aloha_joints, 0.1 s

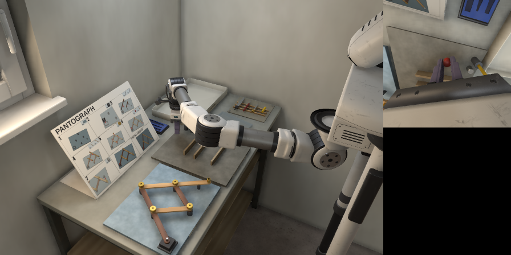R joints -27 96 96 75 83 85 106, 846 -108 67, 1 1 -100, 44 -90 0, 17. Torso joints 602. Camera 227 890 928, 39 -71 -59, -87 -48 1
[-0.471, 1.671, 1.680, 1.308, 1.455, 1.491, 1.856, 0.15, 0.602]

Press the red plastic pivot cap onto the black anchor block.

[-0.620, 1.695, 1.652, 1.453, 1.439, 1.508, 1.781, 0.08, 0.601]
